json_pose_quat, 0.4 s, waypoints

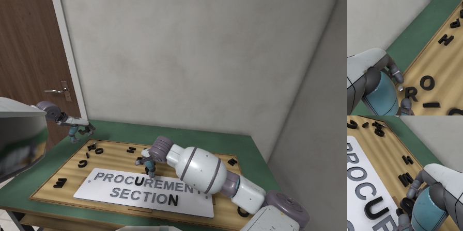R 624 -115 60, 1 1 -100, 91 42 1, 24, tips 24 27 134, 25 88 135, 9 55 79. L 802 287 116, 0 0 -100, -83 56 0, 23, tips 24 -28 134, 25 -88 135, 9 -54 93. Base. Camera 28 -204 689, 89 -4 -46, -2 -100 5
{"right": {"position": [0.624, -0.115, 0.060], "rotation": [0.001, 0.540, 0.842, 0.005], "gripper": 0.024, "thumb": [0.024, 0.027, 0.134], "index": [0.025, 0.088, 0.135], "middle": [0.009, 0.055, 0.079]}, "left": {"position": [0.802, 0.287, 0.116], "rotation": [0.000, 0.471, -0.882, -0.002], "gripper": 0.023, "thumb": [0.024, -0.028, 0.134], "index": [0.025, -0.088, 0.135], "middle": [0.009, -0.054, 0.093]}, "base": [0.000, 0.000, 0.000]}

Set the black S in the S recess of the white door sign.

{"right": {"position": [0.551, -0.009, 0.053], "rotation": [0.000, 0.702, 0.712, 0.001], "gripper": 0.009, "thumb": [0.024, 0.033, 0.132], "index": [0.026, 0.082, 0.134]}, "left": {"rotation": [0.000, 0.472, -0.882, -0.001], "thumb": [0.024, -0.027, 0.134], "middle": [0.009, -0.055, 0.092]}}
